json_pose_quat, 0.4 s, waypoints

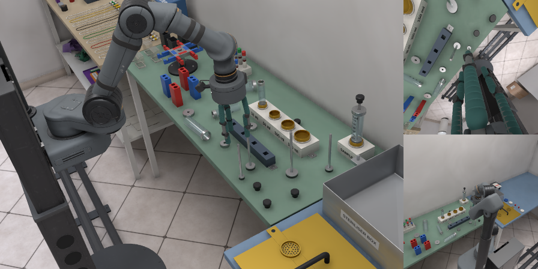R 484 -285 190, 3 -2 -100, -16 -99 1, 57. Base. Camera -51 -1293 1069, 31 73 -60, 87 -48 -13
{"arm": {"position": [0.484, -0.285, 0.190], "rotation": [0.009, 0.996, -0.082, 0.015], "gripper": 0.057}, "base": [0.000, 0.000, 0.000]}

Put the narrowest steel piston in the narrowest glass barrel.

{"arm": {"position": [0.483, -0.289, 0.173], "rotation": [-0.001, 0.991, -0.136, -0.003]}}
